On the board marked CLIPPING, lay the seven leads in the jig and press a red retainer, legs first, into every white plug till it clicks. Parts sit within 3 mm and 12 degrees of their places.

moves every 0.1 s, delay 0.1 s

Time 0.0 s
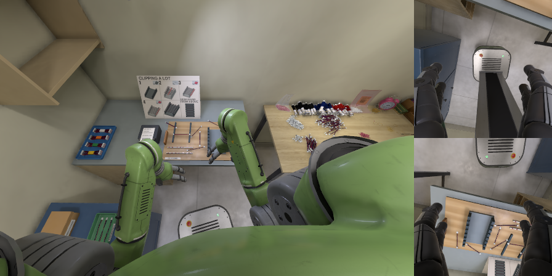C557 R521651322500600500404500473126t518426647i518574647m482574647r482426647e547615255 L457651291500600500596500527126t518574647i518426647m482426647r482574647e449614219

hold
L500500499 B502497495
B509489481
R501500500 B517478464
B523469450
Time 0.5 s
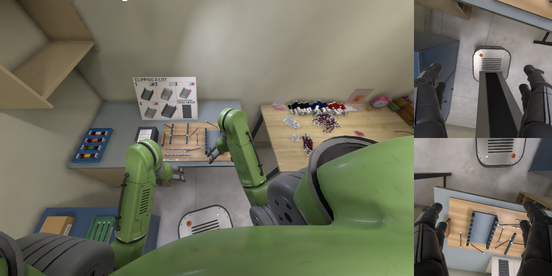C556 R521651323501600501404501473126t518426647i518574647m482574647r482426647e548615257 L458651292501600501596499527126t518574647i518426647m482426647r482574647e450614220

B527463440
B529461435
B528462438
L499499497 B524467446
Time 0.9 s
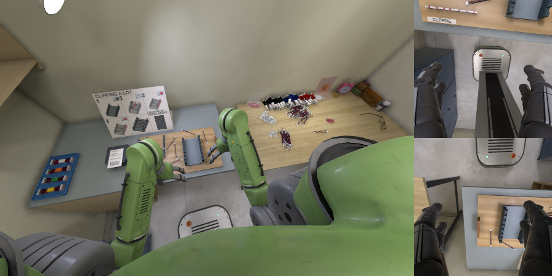C557 R521651321500600499404500474126t518426647i518574647m482574647r482426647e545615252 L457651291500600500596500527126t518574647i518426647m482426647r482574647e447614214

B518476460
B510486476
hold
hold
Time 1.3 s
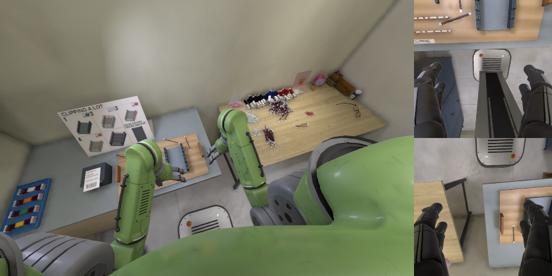C557 R520651320499600500404499473126t518426647i518574647m482574647r482426647e545615252 L456651290500600500596500527126t518574647i518426647m482426647r482574647e446614216

hold
R500500501
hold
hold
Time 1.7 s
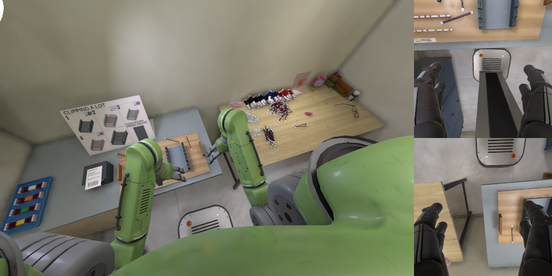C556 R521651322500600500404500473126t518426647i518574647m482574647r482426647e548615256 L457651291500600500596500527126t518574647i518426647m482426647r482574647e450614220

hold
hold
hold
hold
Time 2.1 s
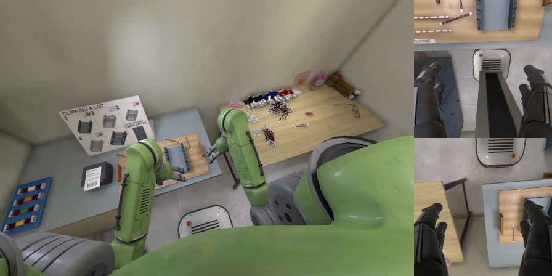C557 R521651322500600500404500473126t518426647i518574647m482574647r482426647e547615254 L457651291500600500596500527126t518574647i518426647m482426647r482574647e448614219

hold
hold
hold
hold
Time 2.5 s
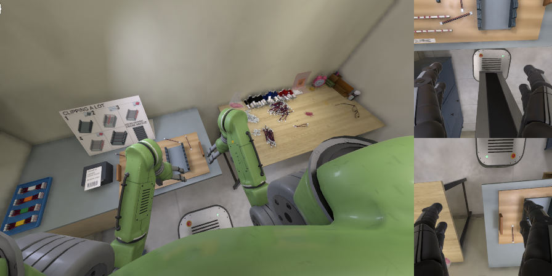C557 R521651322500600500404500473126t518426647i518574647m482574647r482426647e547615255 L457651291500600500596500527126t518574647i518426647m482426647r482574647e449614219

hold
hold
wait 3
Rt500499499i500502499m500502499r500498499
Rt500492496i500508496m500508496r500492496
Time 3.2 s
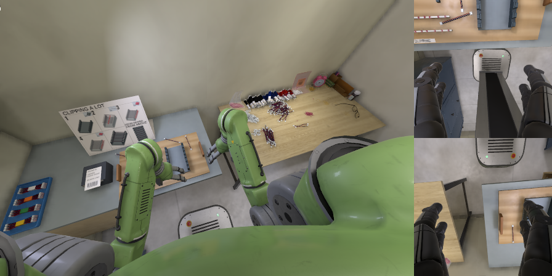C557 R521651322500600500404500473126t518426647i518574647m482574647r482426647e547615255 L457651291500600500596500527126t518574647i518426647m482426647r482574647e449614219

Rt500482489i500518490m500518490r500482490
Rt500477484i500524485m500524485r500476485
Rt500481485i500521486m500521486r500479486
Ri500513490m500513490r500487490
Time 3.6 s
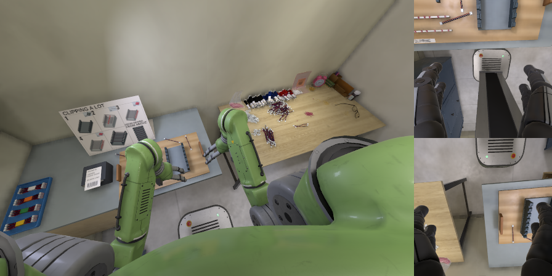C557 R521651322500600500404500473126t518405634i518594636m482594636r482406636e547615255 L457651291500600500596500527126t518574647i518426647m482426647r482574647e449614219

hold
hold
hold
R505499495501502500500t500505504i500494504m500494504r500506504 L497500501500497500500t500495500i500505500m500505500r500495500
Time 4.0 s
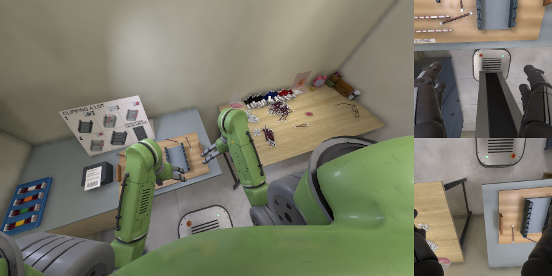C557 R521651322500600500404500473126t518399627i518602629m482602629r482398629e547615255 L457651291500600500596500527126t518574647i518426647m482426647r482574647e449614219

R511499490502505500500t500511509i500488508m500488508r500512508 L493500504500493500500t500489500i500511500m500511500r500489500
R518499485503509500500t500511509i500487508m500487508r500513508 L489501506500488500500t500488500i500512500m500512500r500488500
R523499481504513500500t500511508i500488507m500488507r500512507 L486501508500485500500t500491500i500511500m500511500r500489500
R525499478504514500500t500513508i500490506m500490506r500510506 L482502510500483500500t500494500i500511500m500511500r500489500
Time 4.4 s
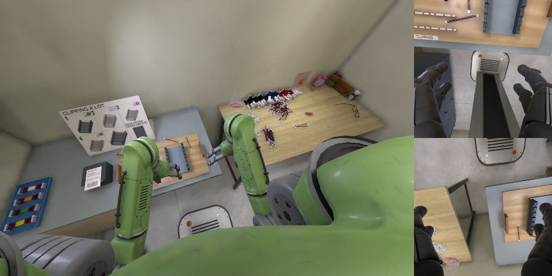C557 R527651317500600504401500483126t518409636i518591636m482591636r482409636e549616249 L453651293500600500592500539108t518562647i518438647m482438647r482562647e449615221

R524499479504513500500t500507505i500492505m500492505r500508505 L478501513501482500500t500495500i500511500m500511500r500489500
R519499483503510500500t500506503i500488506m500488506r500512506 L475502515500481501500t500495500i500511500m500511500r500489500
R514499489502507500500t500498499i500501500m500501500r500499500 L472503516500481501500t500493500i500511498m500511498r500489498
R507500494t500502502i500499502m500499502r500501502 L471503517501482501500t500492500i500511494m500511494r500489494
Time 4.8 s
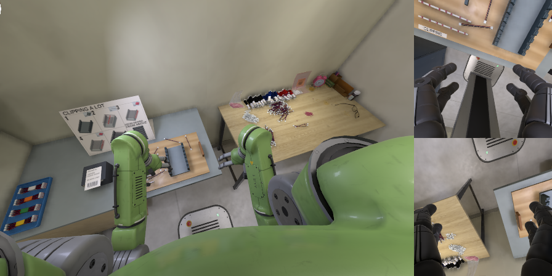C557 R536650310500600510400500501126t518419642i518579643m482579643r482421643e550620236 L443652299501600499578500563088t518555647i518451647m482451647r482549647e450616227

Rt500501501i500500501m500500501r500500501 L471502518501482501500t500492499i500512488m500512488r500488488
Ri500496502m500496502r500504502 L471502518500482501500t500491498i500512486m500512486r500488486
Rt500517506i500473508m500473508r500527508 L471503517500482500500t500491494i500511490m500511490r500489490
Rt500501501i500499501m500499501r500501501 L472502516501482500500t500491491i500511495m500511495r500489495
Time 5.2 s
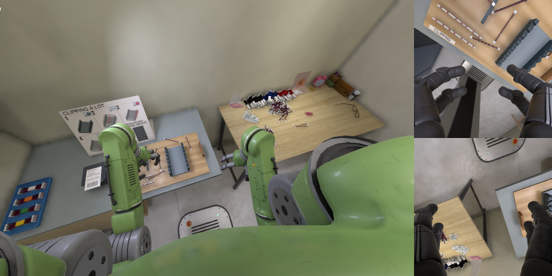C557 R537650309500599510400500502126t518421643i518578644m482578644r482422644e550620234 L430654307501600499558500582060t518544645i518467634m482467634r482533634e449618236

Rt500508503i500489504m500489504r500511504 L472502516501482501500t500490488i500510499m500510499r500490499e491501520
Rt500492497i500512496m500512496r500488496 L472502517500482501500t500489489i500511499m500511499r500489499e490498520
Rt500495498 L472502517500481501500t500491494i500511500m500511500r500489500e489498520
L471502517501481501500t500493498i500505500m500505500r500495500e488498519
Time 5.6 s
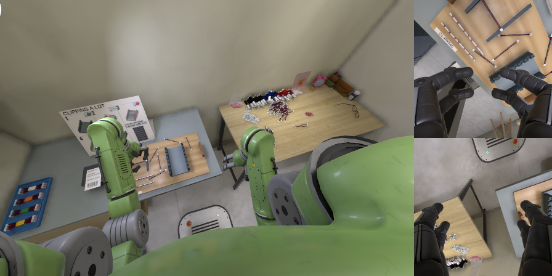C557 R537650309500600510400500502126t518425646i518572647m482572647r482428647e550620234 L418655314501600499533501594034t518530632i518480631m482480631r482520631e445618246

L472503517501482501500t500493499i500505500m500505500r500495500e488496518
L472503517501482501500t500490500e487494518
L473502516501482501500t500496499i500502499m500502499r500498499e486496519
L474502515501482501500t500495497i500510495m500510495r500490495e486499518
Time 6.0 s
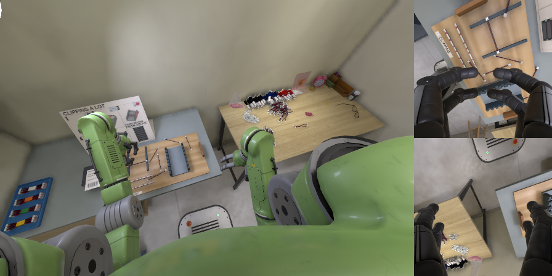C557 R537651309500600510400500502126t518421644i518578644m482578644r482422644e550620234 L405657321501600499505501600018t518520631i518486631m482486631r482514631e439616254

L477501514501482501500t500498500i500501500m500501500r500499500
L481500511501482501500t500495501i500499501m500499501r500501501
L485501509501482501500t500497500i500500501m500500501r500500501
L488501506501486501500t500492496i500511494m500511494r500489494
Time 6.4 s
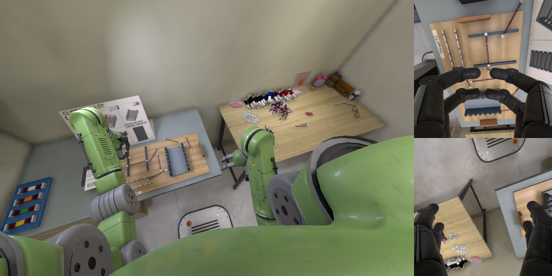C557 R537650309500600510400500502126t518421644i518578644m482578644r482422644e550620233 L396657327500600500478500598012t518516630i518488630m482488630r482512630e433615262

L492500504500492500500t500498501i500498501m500498501r500502501
L497499502500496500500t500500502
hold
hold
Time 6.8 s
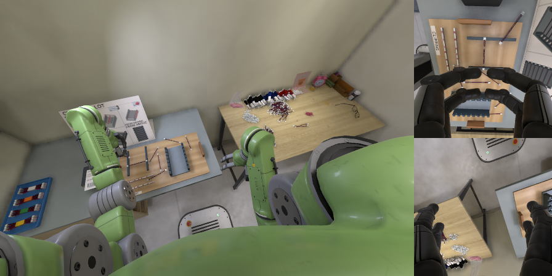C557 R537650309500600510400500502126t518421644i518578644m482578644r482422644e551620233 L393658329500600500467501594008t518513631i518488630m482488630r482512630e431615265

hold
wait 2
R501500499 L501499498
hold
hold
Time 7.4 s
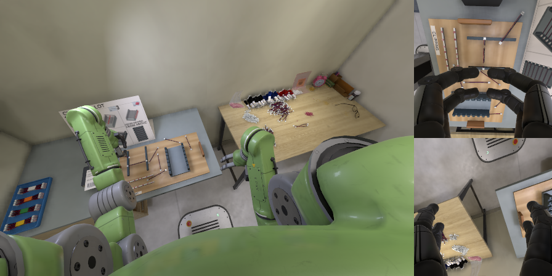C557 R537650309500600510400500502126t518421644i518578644m482578644r482422644e550620234 L393658329500600500467500594011t518513631i518486631m482486631r482514631e431615265

R501499499
hold
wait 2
R501501499 L501500499
R501505499e500509500 L501505499e500507500
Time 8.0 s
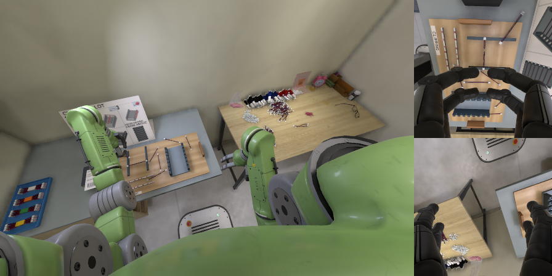C557 R537650309500600510400500502126t518421644i518578644m482578644r482422644e550620234 L393658329500600500467500594011t518513631i518486631m482486631r482514631e431615265

R501512499e500516501 L500512499e500514500
R501519499e500521500 L500519499e500520500
R500525499e500524499 L500524500e500524499
R500529499e500528499 L501529499e501527499
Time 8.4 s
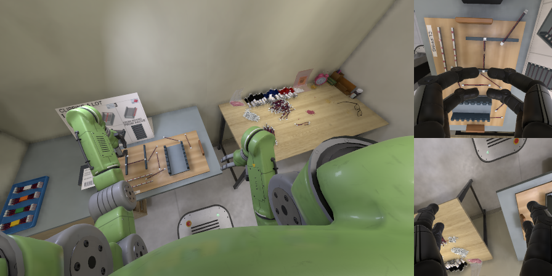C557 R537650309500600510400500502126t518421644i518578644m482578644r482422644e550619234 L393658329500600500467500594011t518513631i518486631m482486631r482514631e431614265

R501527499e500526499 L501526499e501526499
R501523499e500523499 L501522499e500523499
R500521498e500522500 L500520499e500522500
R500521499e500522500 L500521499e500522500
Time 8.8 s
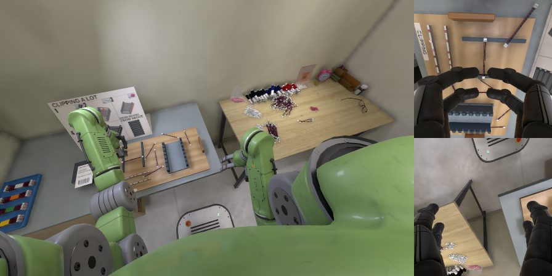C557 R537652308500600510400500502126t518421644i518578644m482578644r482422644e550620233 L393659328500600500467500594011t518513631i518486631m482486631r482514631e431615265

R501521499e500521500 L500520499e500521500
R501519499e500520500 L501519499e500520500
R500515499e500517500 L501515499e500518500
R500509499e499511501 L501508499e499513501
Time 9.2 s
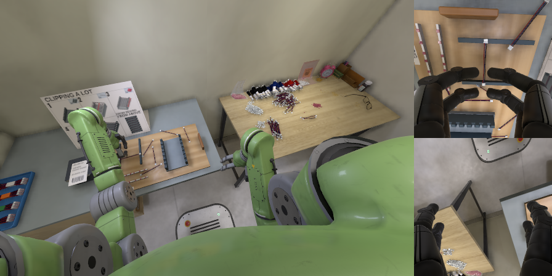C557 R537652308500600510400500502126t518421644i518578644m482578644r482422644e550621234 L393659328500600500467500594011t518513631i518486631m482486631r482514631e431615265

R501503499e500504500 Le500505500
L500500499
hold
hold
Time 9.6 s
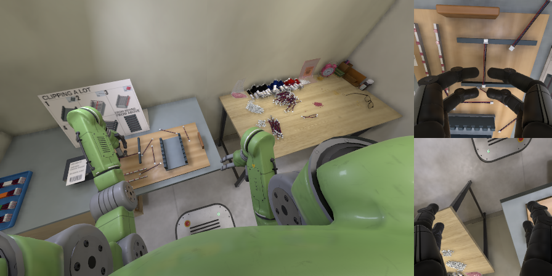C557 R537651308500600510400500502126t518421644i518578644m482578644r482422644e550621234 L393658328500600500467500594011t518513631i518486631m482486631r482514631e431616265

hold
hold
hold
hold
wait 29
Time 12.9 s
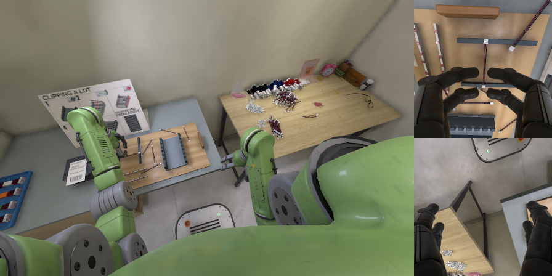C557 R537651309500600510400500502126t518421644i518578644m482578644r482422644e550621234 L393659328500600500467500594011t518513631i518486631m482486631r482514631e431616265

hold
hold
hold
hold
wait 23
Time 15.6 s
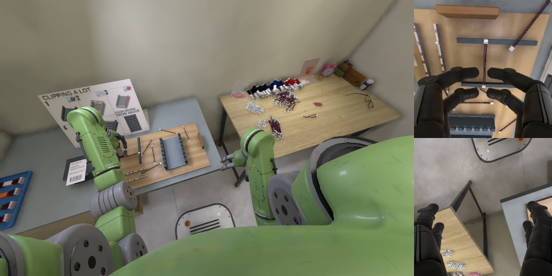C557 R537651309500600510400500502126t518421644i518578644m482578644r482422644e550621234 L393659328500600500467500594011t518513631i518486631m482486631r482514631e431616265

hold
hold
hold
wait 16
L501506500
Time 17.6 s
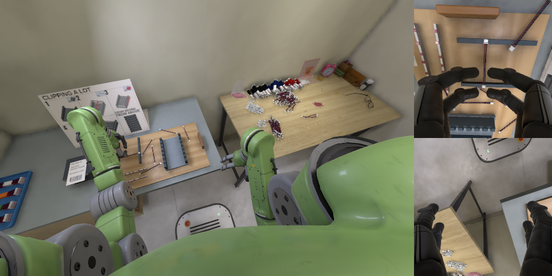C557 R537651309500600510400500502126t518421644i518578644m482578644r482422644e550621234 L393659328500600500467500594011t518513631i518486631m482486631r482514631e431616265

L501513500
L501521501
L501526501501501500500
L501523501
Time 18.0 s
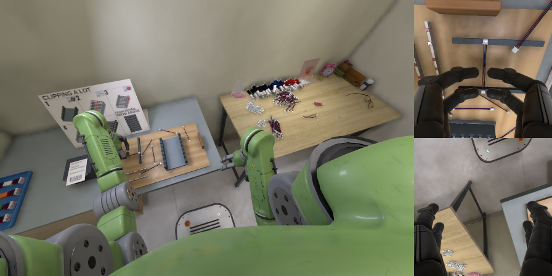C557 R537651309500600510400500502126t518421644i518578644m482578644r482422644e550621234 L393666329500600499467501594011t518513631i518486631m482486631r482514631e431619265

L500517500
L500508500
hold
L501499499
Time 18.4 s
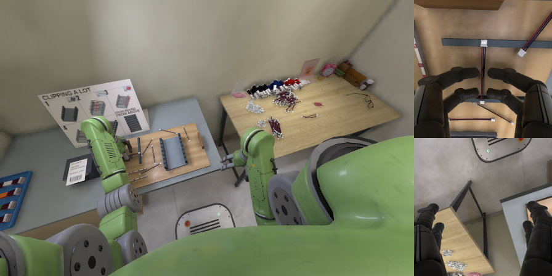C557 R537651308500600510400500502126t518421644i518578644m482578644r482422644e550621234 L393672330500600500468500595011t518513631i518486631m482486631r482514631e431623264

hold
hold
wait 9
L500502500
L500505500
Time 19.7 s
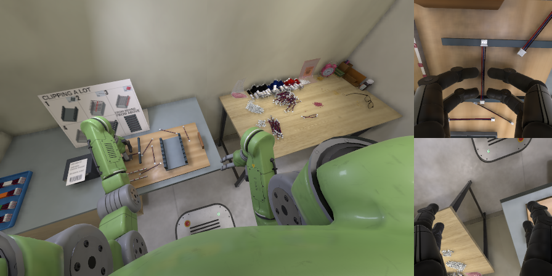C557 R537651309500600510400500502126t518421644i518578644m482578644r482422644e550621234 L393672330500600500468500595011t518513631i518486631m482486631r482514631e431623264

L500507500
L501506499
L501503499
hold
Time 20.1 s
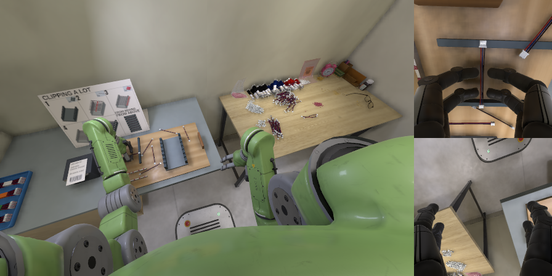C557 R537651309500600510400500502126t518421644i518578644m482578644r482422644e550621234 L393675330500600500468500595011t518513631i518486631m482486631r482514631e431624264

hold
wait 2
Lt500494500i500505500m500505500r500495500
hold
Lt500494500i500505500m500505500r500495500
